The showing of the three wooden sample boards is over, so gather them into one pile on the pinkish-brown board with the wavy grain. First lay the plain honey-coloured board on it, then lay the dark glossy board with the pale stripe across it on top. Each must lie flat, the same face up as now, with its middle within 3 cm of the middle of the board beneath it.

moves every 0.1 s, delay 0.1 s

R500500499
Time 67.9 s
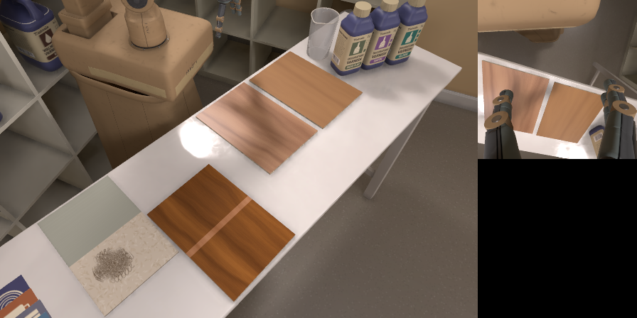C554 R489649479500600500541500591106t500437622i510562623m490562623e443566474

Rt500497499i500503499m500503499
Rt500489494i500512494m500512494
Rt500479486i500522486m500522486
Rt500475481i500526481m500526481
Rt500480483i500521483m500521483
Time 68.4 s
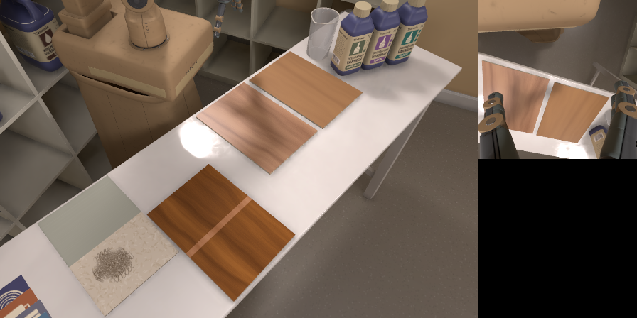C554 R488649479500600500541500591106t500422614i510577615m490577615e443566474

hold
hold
hold
R500500495
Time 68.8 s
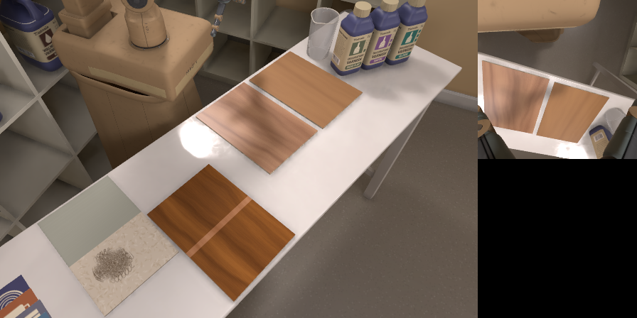C554 R488649479500600500541500591106t500407600i510592602m490592602e443566474

R499498476495497502500
R498497456490493504500
R496497447489491504500
R495497446489490504500
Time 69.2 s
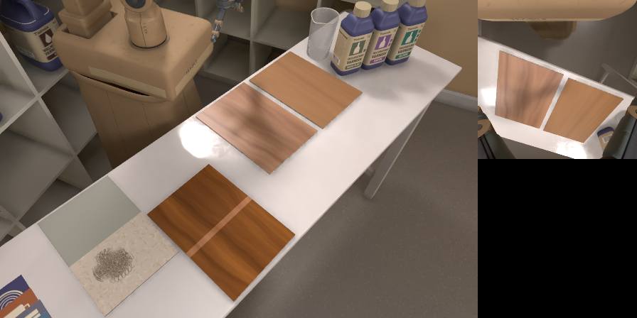C554 R488649467497600491534509593106t500407600i510591603m490591603e443566473

R495496446489490503500
R495496446489489503500
R495497446489488502500
R495498446489489502500
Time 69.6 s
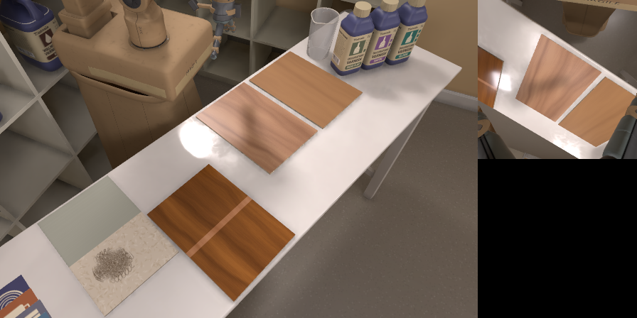C554 R485647443495597476518524595106t500407600i510591603m490591603e443566470

R494497446489489502500
R493497446489488501500
R493498446489488500500
R493498446489489500500
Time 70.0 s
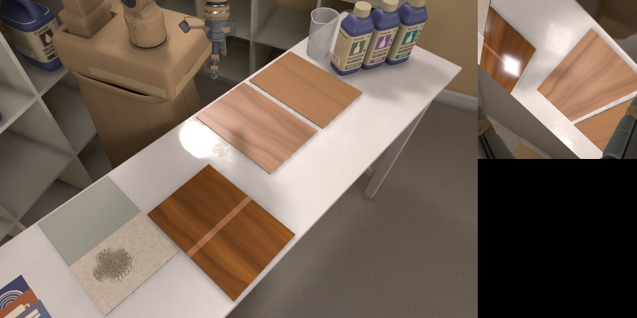C554 R483646420499593462502538593106t500407600i510591603m490591603e444567466

R493498446489489500500
R492499446489489499500
R492499446488490498500
R492499446488490498500
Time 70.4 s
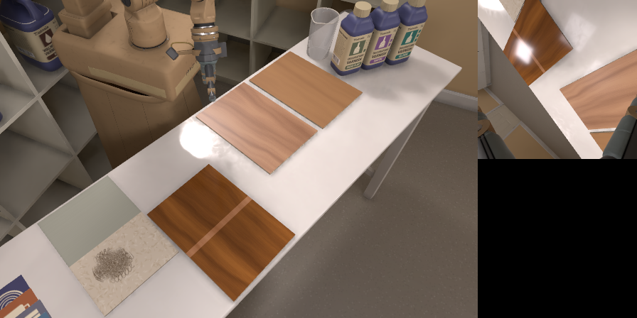C554 R480646396508586450488551585106t500407600i510592603m490592603e445568459

R492499446488490498500
R491499445488491498500
R490500446488492497500
R490500446487493496500
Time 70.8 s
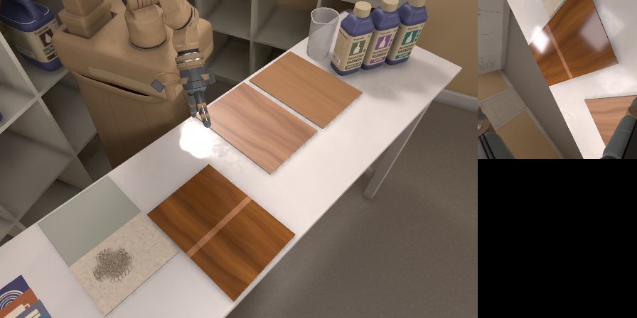C554 R476646373519577439478564573106t500407600i510592603m490592603e445572448

R490500445486493496500
R489501445486494495500
R488502444485496494500
R488503444483497494500
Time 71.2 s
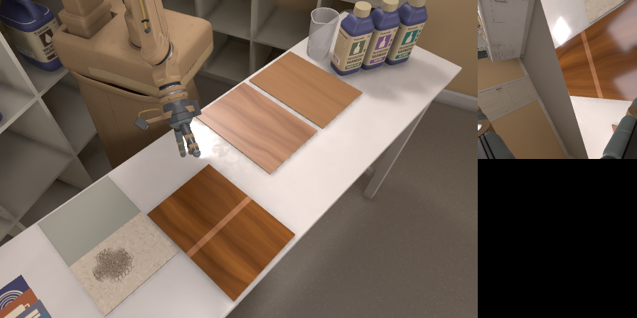C554 R472648350530562428477578558106t500407600i510592603m490592603e443581435

R487504447482499493500
R487506450482501493500
R488507454482503493500
R490508460482504493500
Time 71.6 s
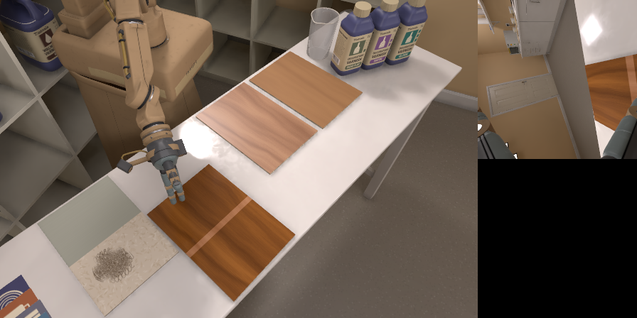C554 R467650328536539415485592536106t500407600i510592603m490592603e440597422

R491508468483505494500
R492508473485506495500
R494506481489505496500
R498503492494503498500
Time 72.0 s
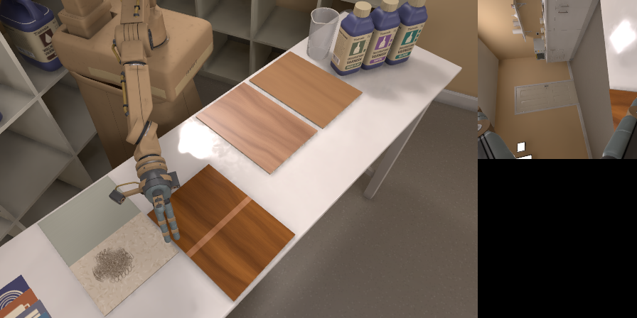C554 R463653314532516407495599515106t500407600i510592603m490592602e439620416

R500501498
hold
hold
R501502500
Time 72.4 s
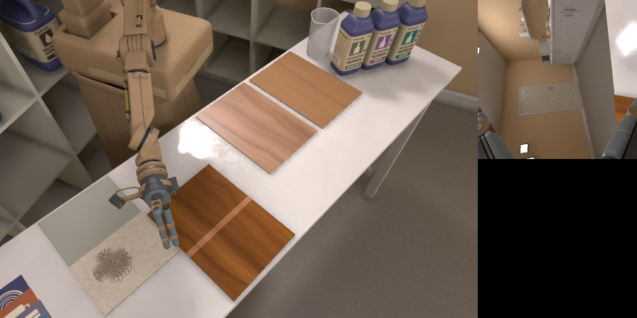C554 R463653313531513406496599512106t500407600i510592603m490592603e439628416

R501508500e500507500
R500516500e500515500
R500522500e499523500
R501525500e500529501
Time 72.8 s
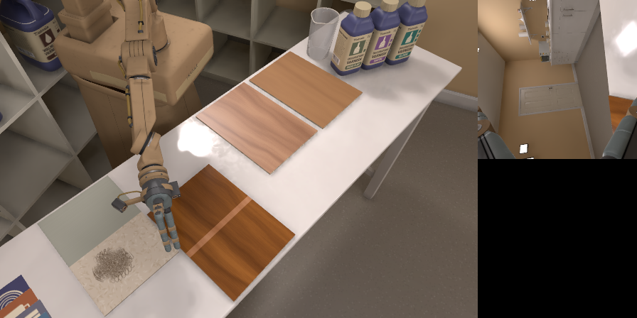C554 R463658313530512406496599512106t500407600i510592603m490592603e439632416

R501523500e500527501
R500517500e500517500
R500515500e500514499
R500514500e500513499
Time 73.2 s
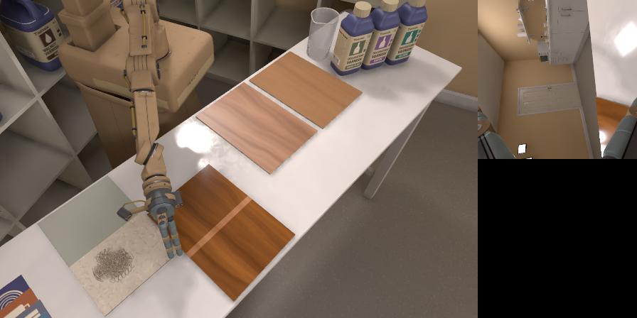C554 R463667313531512406496599512106t500407600i510592603m490592603e439642417

R501510500e500507498
hold
hold
hold
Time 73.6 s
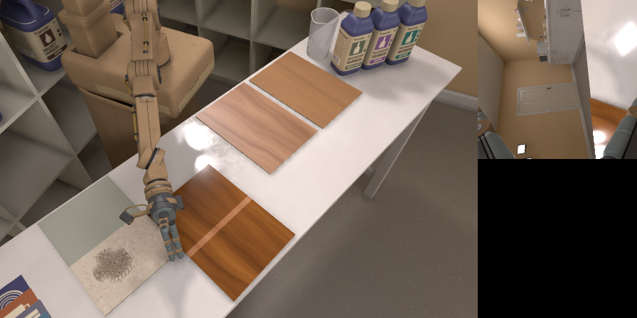C554 R463671313530512406496599512106t500407600i510592602m490592602e439646416

hold
hold
R500505500
R500509500
R500508500
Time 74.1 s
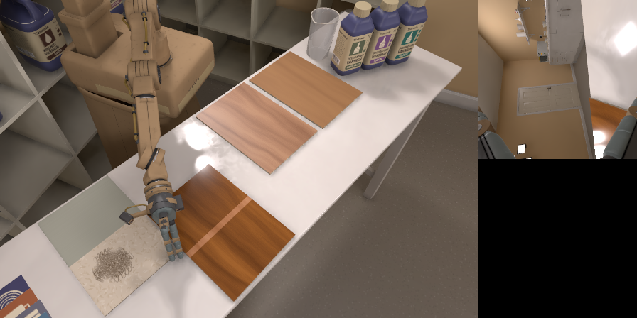C554 R463671313531512406496599512106t500407600i510592602m490592602e439647416

hold
Ri500503497
Ri500504495m500504495
R502503499500499500500m500505495
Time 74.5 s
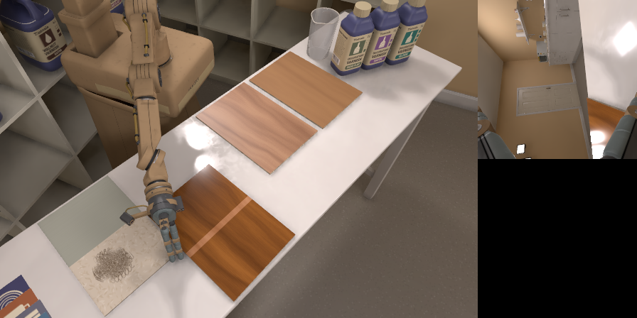C554 R463673313531513406496599512106t500407600i510591604m490591604e439649417

R505501504499493500500i500505494m500505494
R508500510499487499500i500505494m500505494
R509501514500486499500i500505493m500506493
R508501517500486500500i500505494
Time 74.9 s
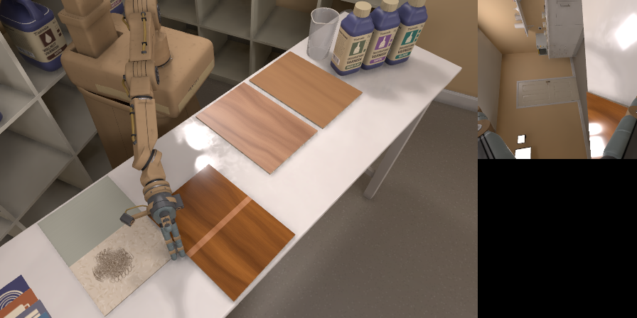C554 R465672315540512409495599511106t500407600i510592602m490592603e437645416

R507502518501487500500
R507502518502488501500i500505494m500505494
R511504516507491504500m500505494
R512505513511495507500
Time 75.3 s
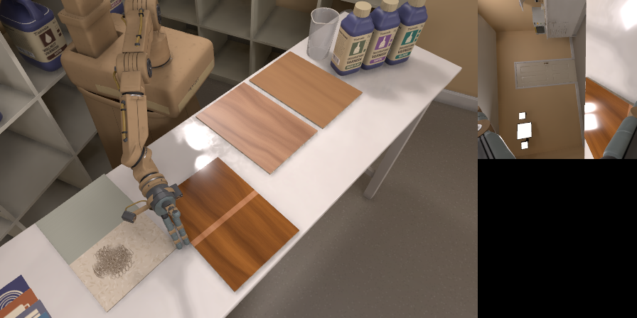C554 R468672323556513418492599510106t500407600i510593601m490593601e434639415

R509505508508498505500
hold
Rm500505493
R501503501
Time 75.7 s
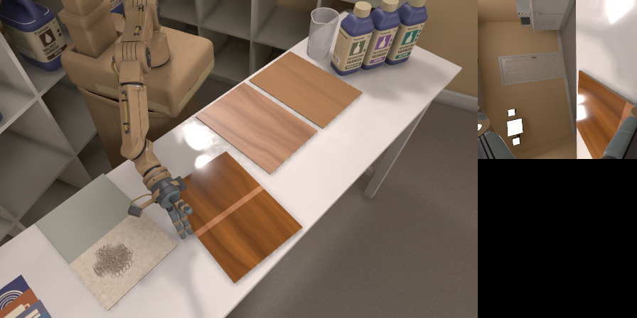C554 R471673326558524422485597519106t500407600i510593601m490593601e435632416

hold
hold
R507487504503502501500i500505494
R514473509505505503500
R519471516509507505500i500501498m500502497
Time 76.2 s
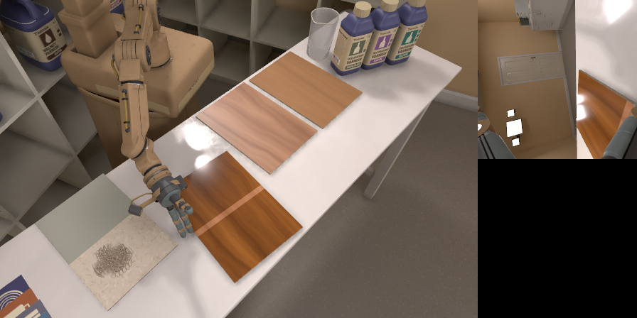C554 R472671327557526422484596521106t500407600i510594600m490594600e436629417

R523477523512508507500i500500499m500500501
R525482526513510508500i500500501m500499501
R527487527513511507500
R527492527513511506500
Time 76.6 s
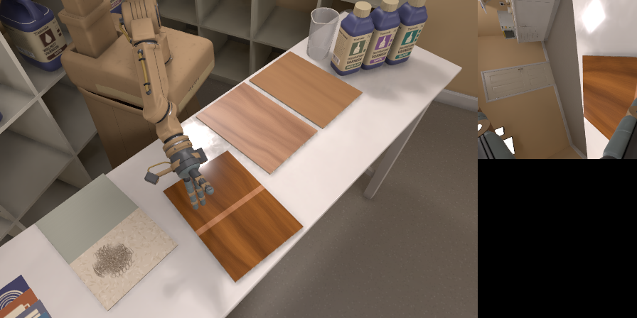C554 R481661336544544421479590538106t500407600i510592602m490593601e444610426

R527498527513512506500m500501499
R528505528512514505500
R529513528511515503500
R528523526510515502500
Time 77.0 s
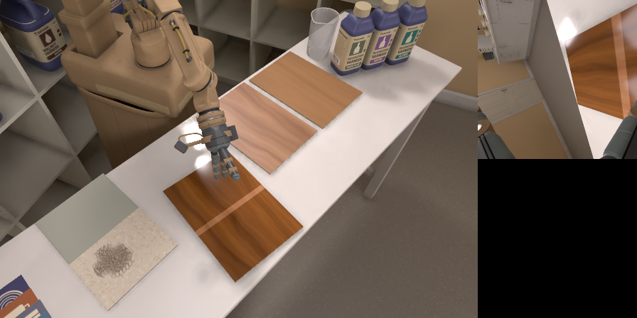C554 R493659348524561425481579558106t500407600i510593602m490592602e454605433

R528532524509514502500
R526539520508513501500
R522540515508511500500
R513526508505506500500
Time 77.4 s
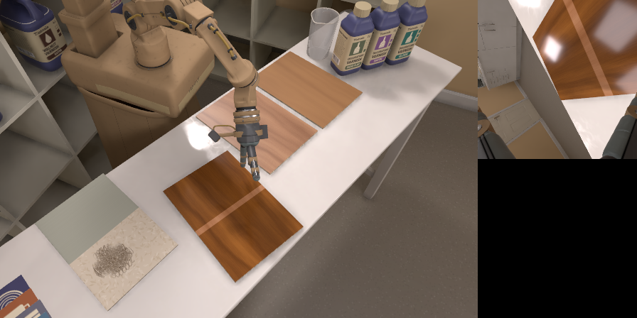C554 R505673359506571430493570571106t500407600i510591603m490593601e466615435

hold
hold
R499499499500500500500
hold
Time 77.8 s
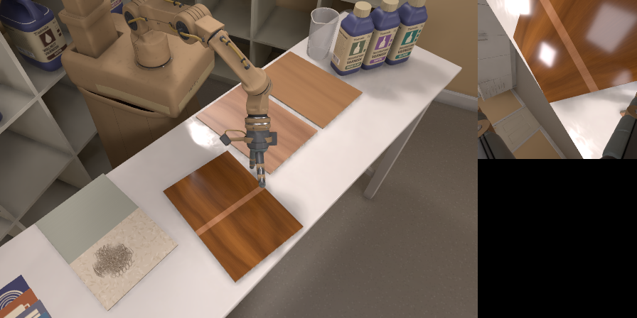C554 R508679361503574433497567574106t500407600i510591603m490593601e470622435

hold
R500508500
R500514500
R500510499
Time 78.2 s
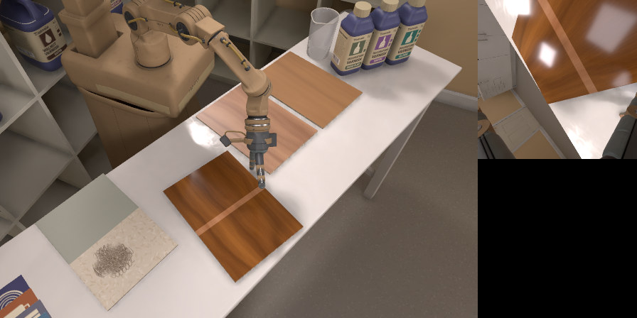C554 R508681361502574433497567574106t500407600i510591603m490593601e470623435

R500504499
Ri500503497
hold
R499502499i500504496
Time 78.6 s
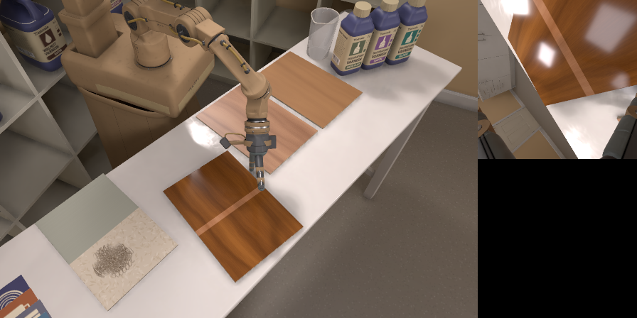C554 R508683361502575434497566575106t500407600i510591604m490593602e470624434

R494502498i500504495m500501499
R488501497i500504495
R485500498m500501499
R484501499
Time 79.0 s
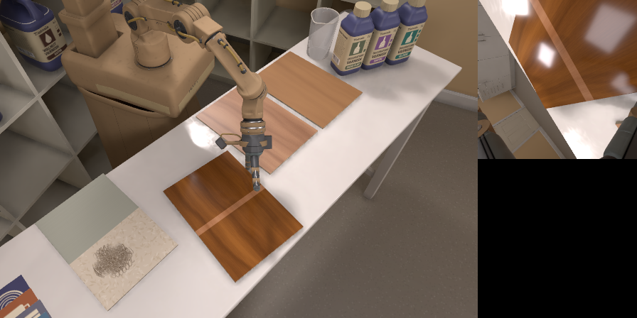C554 R505683361502575434498566575106t500407600i510594600m490594601e469621434

R483501500
R483501501
R483501501
R483501501
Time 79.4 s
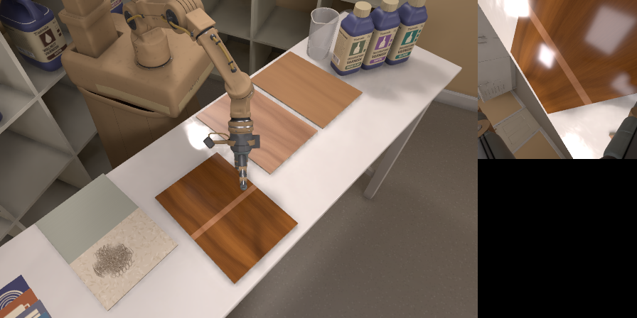C554 R498683362503575433498567575106t500407600i510594600m490593601e465615434

R483501500i500501499
R483501499
R483501499
R484501500
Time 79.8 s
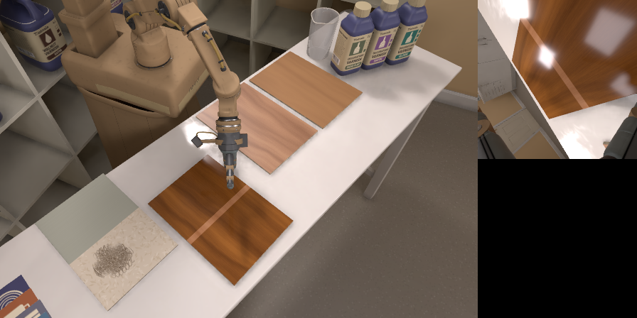C554 R490683363503575434498566575106t500407600i510594601m490594601e462611434

R490501499
hold
hold
hold
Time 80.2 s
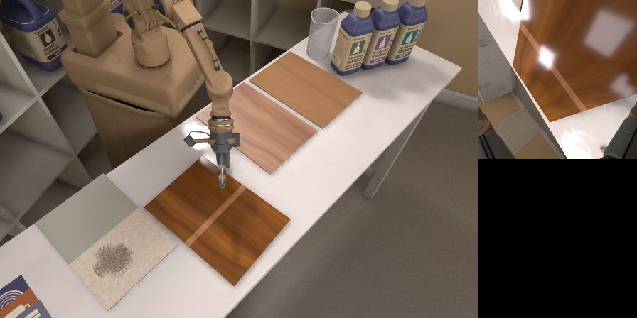C554 R487683363502575434498566575106t500407600i510594601m490594601e460608435

R492501495
R486501493
R490500494
hold
hold
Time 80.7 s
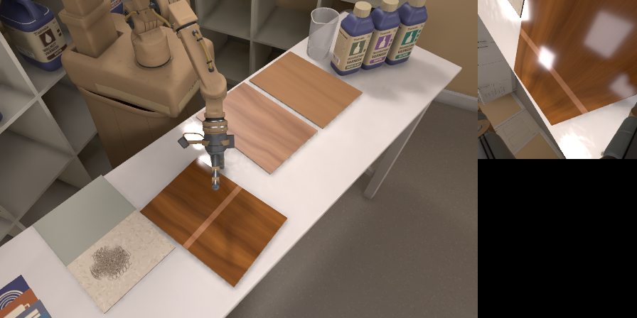C554 R483683362503575434498566575106t500407600i510594601m490594601e458608434

hold
R502481491497497500500i500501499
R503462484494495500500
R499460473491493500500m500500501
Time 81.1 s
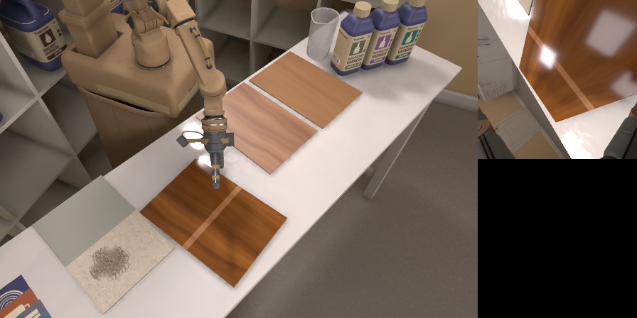C554 R484677360504573432496568573106t500407600i510593601m490594601e457606434

R495467463489491499500i500500499
R491474457488490498500
R488479455488490498500i500500501m500501499
R488485462489492498500
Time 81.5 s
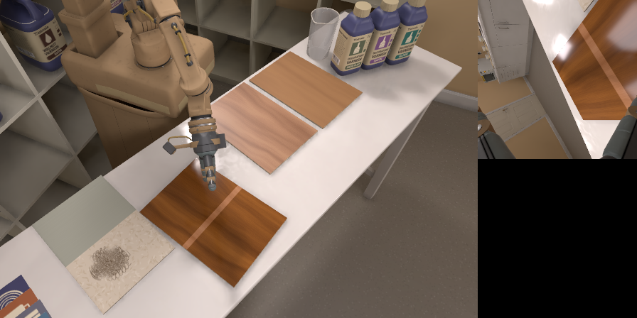C554 R481663344515562423488579561106t500407600i510592603m490593602e452605432

R490491470490495498500i500502498
R492494474492496498500
R492495473492495497500
R488497467488495496500
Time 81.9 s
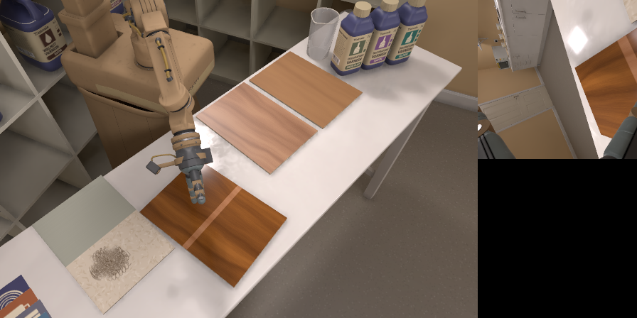C554 R477660331524550417486586548106t500407600i510593601m490593601e447611426

R484501462485495495500
R483508465483496494500
R484513472482498494500
R486518480482501494500
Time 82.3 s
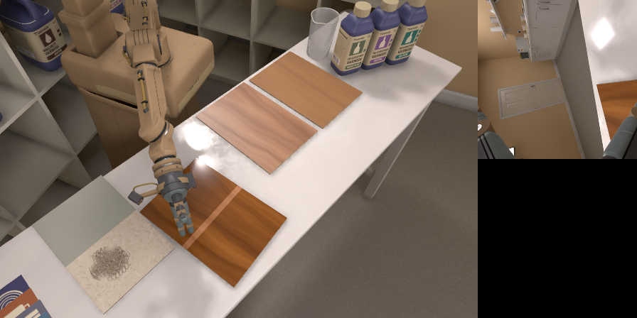C554 R470661317533529410490596528106t500407600i510593601m490593601e442626418

R487521488483503494500
R492514495489502497500
R498505499496501499500
R500501500
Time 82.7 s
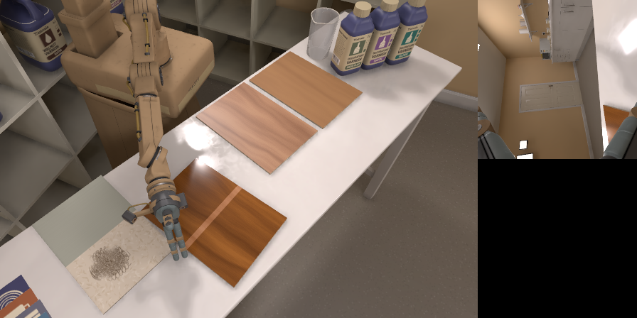C554 R466667312533510406496600509106t500407600i510593601m490593601e439648417

hold
R500502500
R500506501501500500500
R500511502502500500500
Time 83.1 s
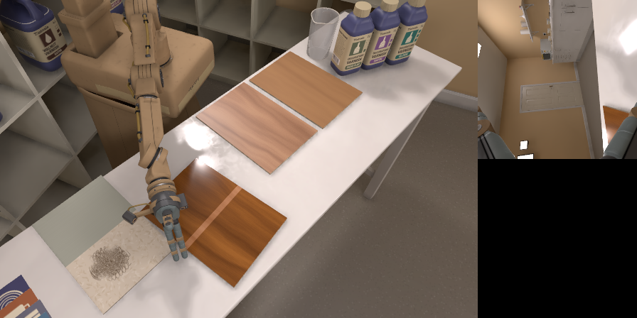C554 R466668312532509406497600509106t500407600i510593601m490593601e439649417

R500513502502500501500
R501512502502500501500
R501507502
R500504501
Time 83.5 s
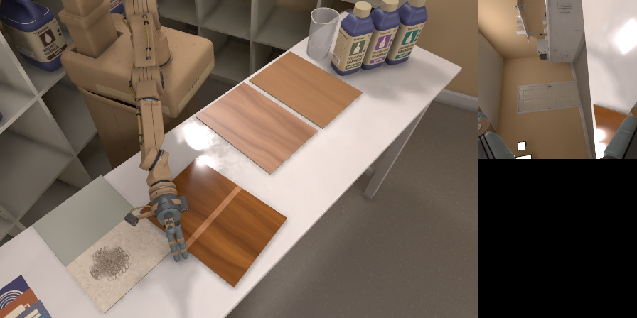C554 R466672313532512406496599511106t500407600i510592602m490592602e439651417

hold
Ri500502497m500502497
R502502500500499500500i500503497m500503497
R505501504500494500500i500503496m500503496
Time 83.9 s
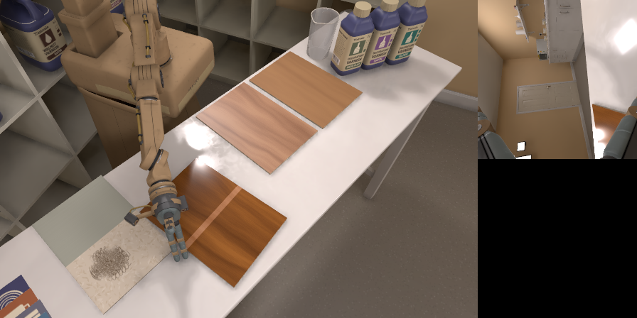C554 R466672314532512406496599512106t500407600i510591603m490591603e439650417

R509501510500488500500i500504495m500504495
R510501515500487500500i500504495m500504495
R510501517500488500500m500505494
R510501517501488500500i500505494
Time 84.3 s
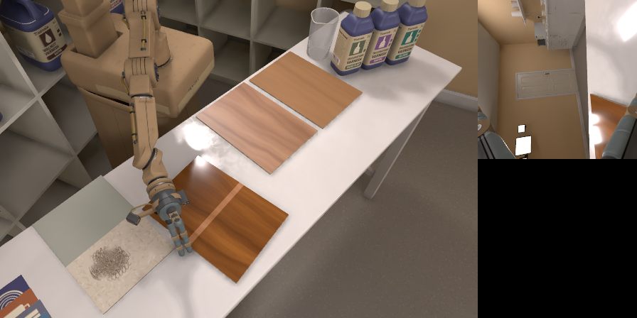C554 R469672318546512412494599511106t500407600i510591603m490591603e438643416

R511501517503488501500i500505494m500505494
R512502516505490503500i500505494m500505494
R513504515506492504500i500505494m500505494
R515505514509494506500m500505494
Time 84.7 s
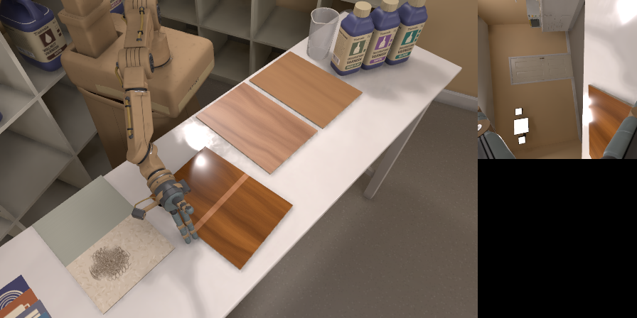C554 R474672326559518421489598514106t500407600i510593602m490593602e436636416

R515506512511496507500
R510505507507498505500
Ri500505494m500505493
hold
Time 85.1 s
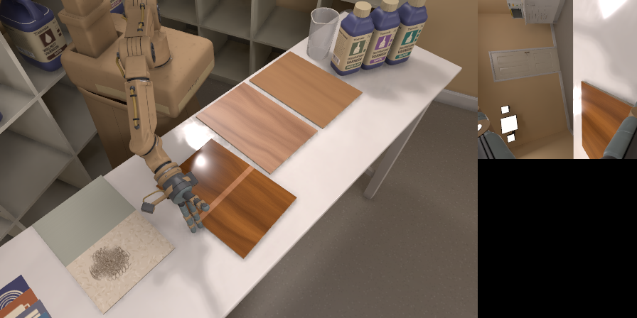C554 R478674330561531427480595523106t500407600i510593601m490593602e438630417

Rm500506493
R502500501
R509486501499500498500
R518471502498500497500
R530472506497499497500i500501499m500505494
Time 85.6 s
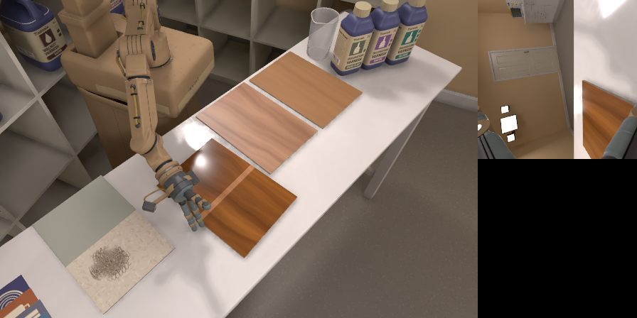C554 R480671330561530427481595523106t500407600i510594600m490592603e439628417

R540481509496498497500i500501500m500503497
R545491510496497496500i500500501m500502498
R547497510496497496500i500501499
R547500511496497496500
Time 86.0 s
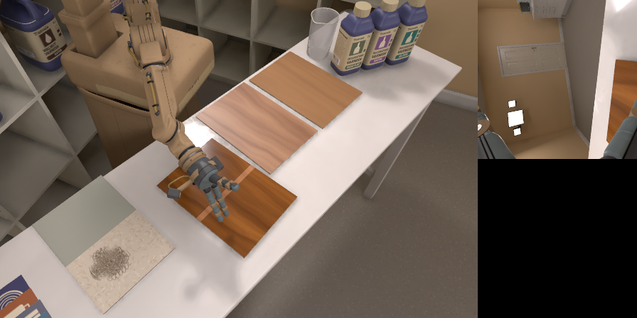C554 R496662334564523427485597517106t500407600i510590604m490593602e446624420

R546502513496497496500
R545504514496497497500
R545506516497497497500
R544507518497497497500
